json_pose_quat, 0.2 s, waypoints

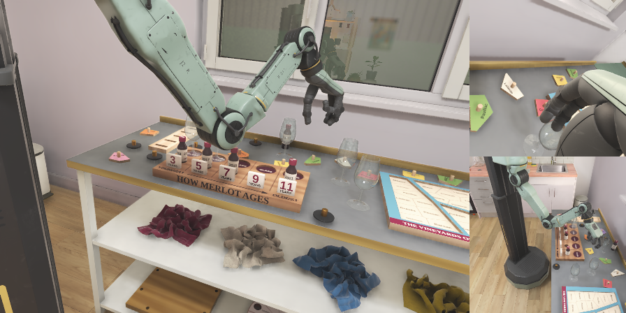R 720 65 207, -1 -1 -100, 96 -28 0, 56, tips 19 19 149, 31 94 150, 8 93 150, -13 48 79. Base. Camera -35 -565 436, 53 76 -38, 84 -54 8
{"arm": {"position": [0.720, 0.065, 0.207], "rotation": [0.003, 0.801, 0.599, -0.007], "gripper": 0.056, "thumb": [0.019, 0.019, 0.149], "index": [0.031, 0.094, 0.150], "middle": [0.008, 0.093, 0.150], "ring": [-0.013, 0.048, 0.079]}, "base": [0.000, 0.000, 0.000]}

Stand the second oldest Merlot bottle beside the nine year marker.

{"arm": {"position": [0.742, 0.112, 0.206], "rotation": [0.003, 0.785, 0.620, -0.002], "thumb": [0.019, 0.018, 0.149], "index": [0.031, 0.093, 0.150], "middle": [0.008, 0.094, 0.149], "ring": [-0.013, 0.049, 0.079]}}
